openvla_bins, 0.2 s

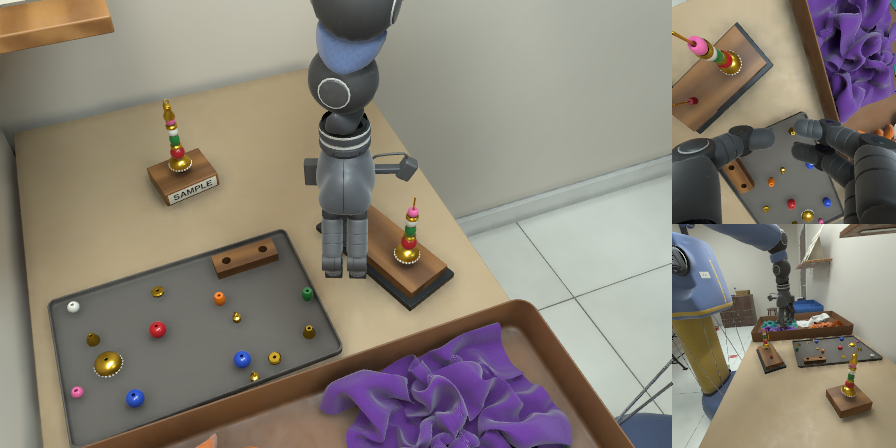R 16 41 868, 3 76 66, -6 66 -75, 18, tips 0 -21 159, 15 20 160, -15 20 160. Base. Camera 820, 1 -66 -75

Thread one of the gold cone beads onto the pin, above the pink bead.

119 140 131 129 104 115 32 128 128 128 128 128 128 128 128 128 128 128 128
